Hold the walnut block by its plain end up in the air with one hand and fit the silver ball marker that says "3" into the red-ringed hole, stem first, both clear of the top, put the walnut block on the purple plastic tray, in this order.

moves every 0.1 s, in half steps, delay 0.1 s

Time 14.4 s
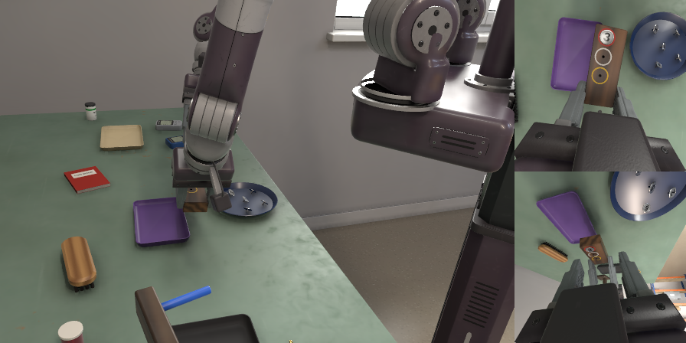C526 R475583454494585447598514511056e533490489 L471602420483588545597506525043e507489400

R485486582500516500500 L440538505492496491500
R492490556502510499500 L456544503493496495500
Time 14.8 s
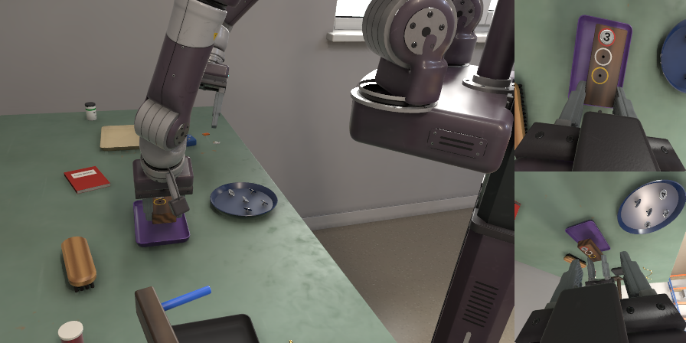C526 R472580469489585448599513501060e533489496 L460610422489591540596500527043e498496402

L503512500500498500500
hold
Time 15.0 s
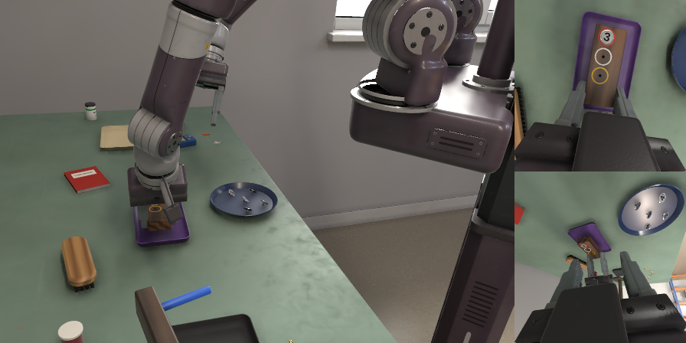C526 R472580470489585448599513501060e533489496 L458614422489591539596500527043e496499403

hold
hold
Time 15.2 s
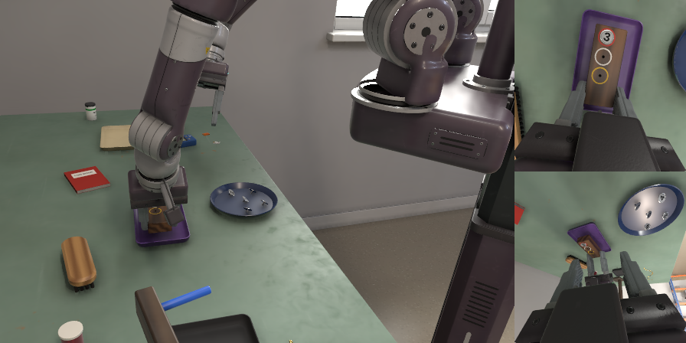C526 R472580470489585448599513501060e533489496 L459614422489591539596499528043e496499403

L501498502
L503502503
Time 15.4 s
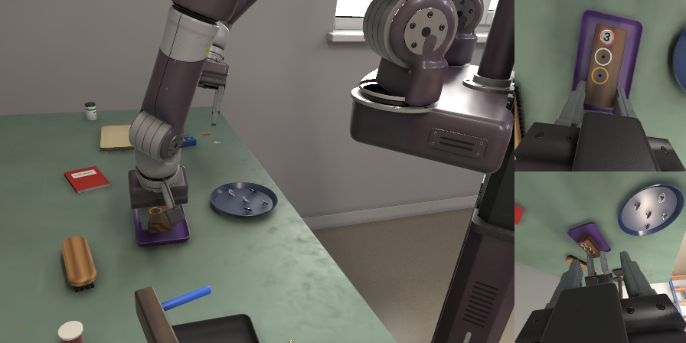C526 R472580470489585448599513501060e533489496 L459614422489591539596499528043e496499403

L504506505
L504506505
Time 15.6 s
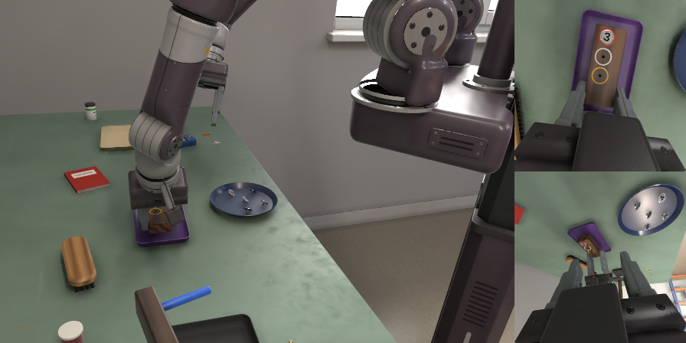C526 R472580470489585448599513501060e533489496 L459615423489591539596499528043e496500403

L502506506
L502506506
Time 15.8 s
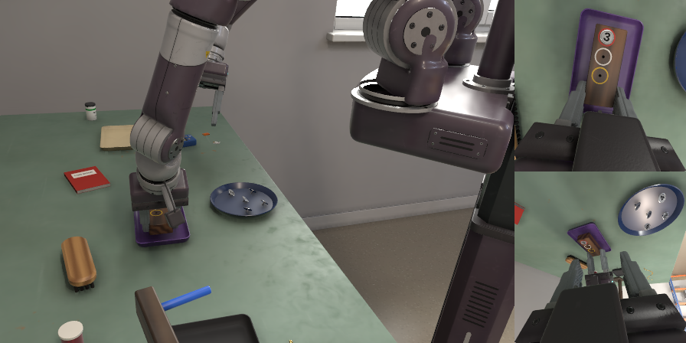C526 R472580470489585448599513501060e533489496 L459616423489591539596499528043e496501403

L503508503
L503508500
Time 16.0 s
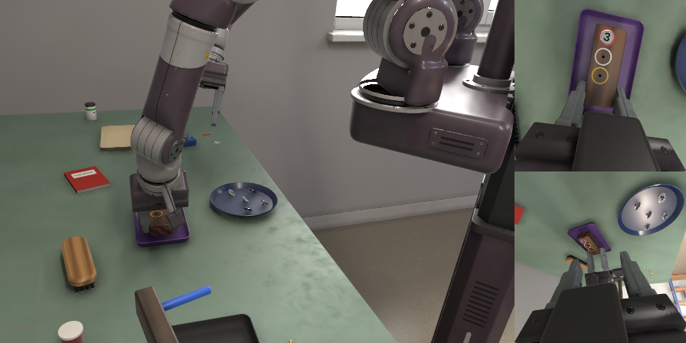C526 R472580470489585448599513501060e533489496 L459617423489591539596499528043e496501403

L503508500
L503508500
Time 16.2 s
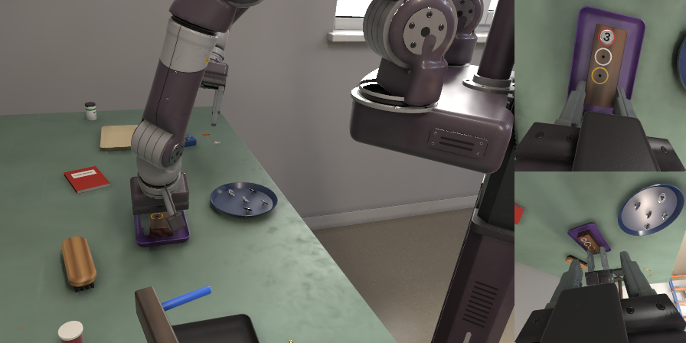C526 R472580470489585448599513501060e533489496 L459618423489591540596499528043e495503403

L503496500
hold
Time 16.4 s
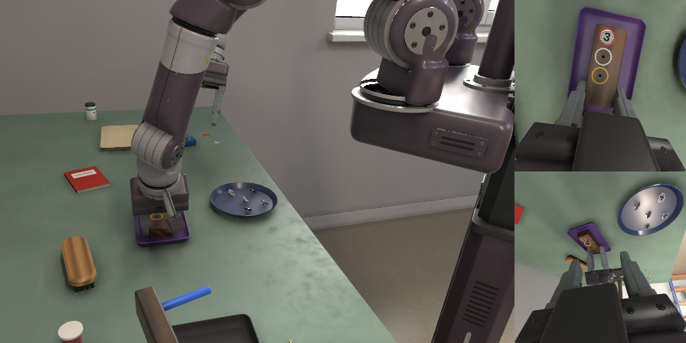C526 R472580470489585448599513501060e533489496 L459618423489591540596499528043e495503403

hold
L503498500
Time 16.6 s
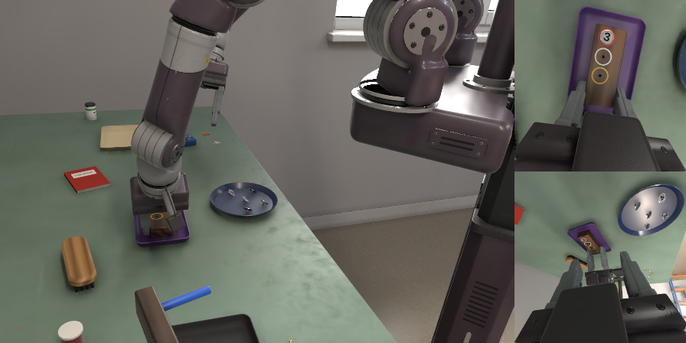C526 R472580470489585448599513501060e533489496 L459618424489591540596499528043e495503403

hold
hold
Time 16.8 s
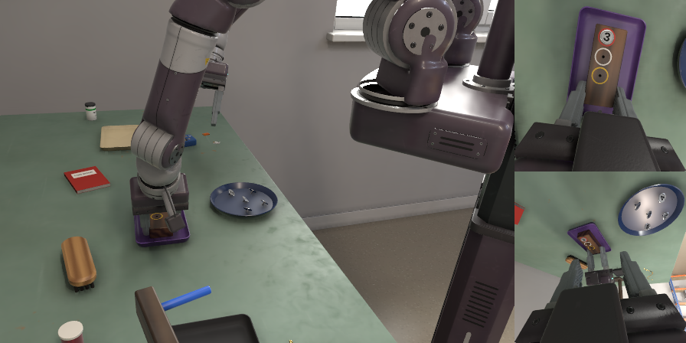C526 R472580470489585448599513501060e533489496 L459618423489591540596499528043e495503403

L503498500500500500512
hold
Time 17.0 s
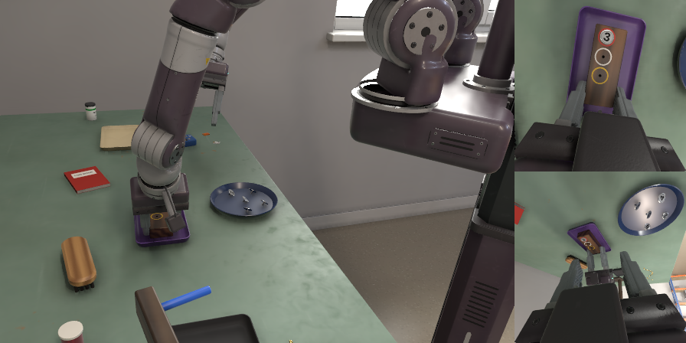C526 R472580470489585448599513501060e533489496 L459618423489591540596499528043e495503403

hold
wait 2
L503490500
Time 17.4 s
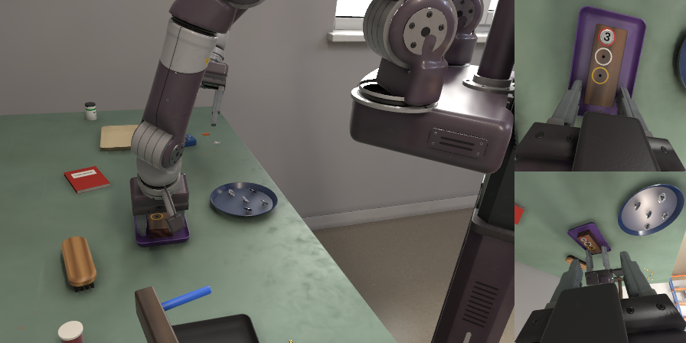C526 R472580470489585448599513501060e533489496 L459618423489591540596499528055e495503403

L503480497
L503464495
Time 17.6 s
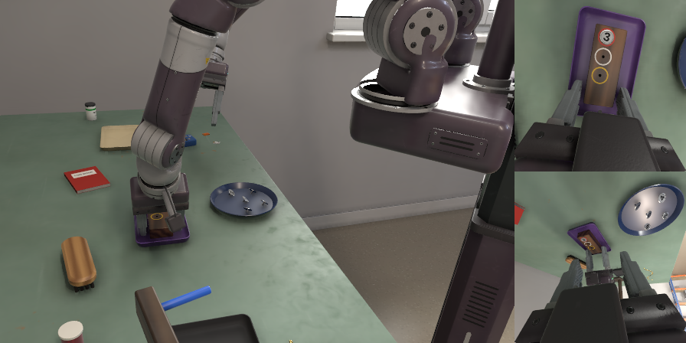C526 R472580470489585448599513501060e533489496 L459617423489591540596499528055e496502403

L506448492500500500506
L507430486
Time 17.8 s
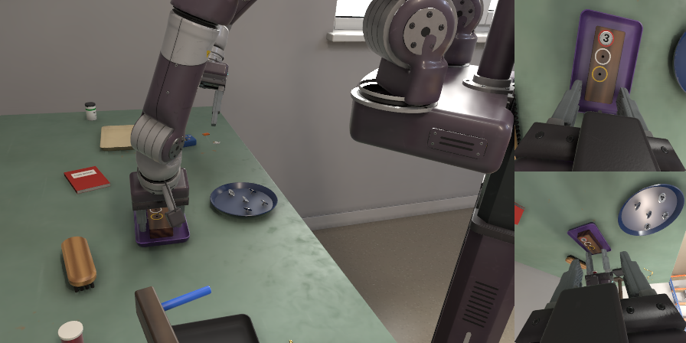C526 R472580470489585448599513501060e533489496 L459612422489591540596500528056e497496403

L507418484500500500506
L508414481
